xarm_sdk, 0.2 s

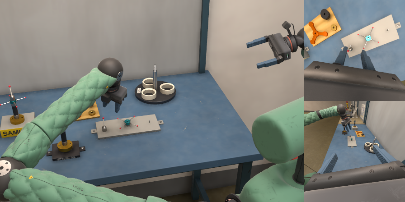R 710 -254 1141, 22 93 -28, 95 -15 26, 110. L 776 306 988, 35 -4 -94, -66 -71 -22, 42. Camera -530 570 1863, 80 -26 -54, -32 -95 -1
right.set_servo_cartesian([710.0, -254.1, 1141.1, 137.3, -67.8, 121.5])
right.set_gripper_position(850)
left.set_servo_cartesian([776.3, 305.7, 988.0, -166.7, -16.1, -46.7])
left.set_gripper_position(324)

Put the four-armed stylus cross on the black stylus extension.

right.set_servo_cartesian([710.0, -254.2, 1141.2, 137.4, -67.7, 121.5])
left.set_servo_cartesian([783.1, 278.7, 977.3, -172.0, -19.2, -30.1])
